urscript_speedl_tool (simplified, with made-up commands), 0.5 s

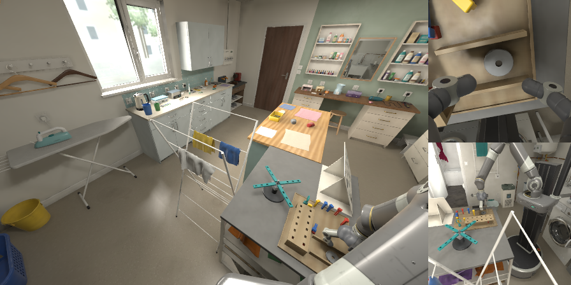R 579 789 239, 2 100 -3, 63 -4 -78, 58, tips 0 -42 165, 30 125 157, 0 39 167, -30 125 157. Base. Camera 1739, 0 58 81, 100 0 0

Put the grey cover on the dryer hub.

speedl(in_tool([-0.002, -0.002, 0.069, 0.00, 0.00, 0.00]), a=5)
rq_move(157)
set_thumb([0.000, 0.000, 0.000])
set_index([0.000, 0.000, 0.000])
set_middle([0.000, 0.000, 0.000])
set_ring([0.000, 0.000, 0.000])
set_base([0.000, 0.000, 0.000])
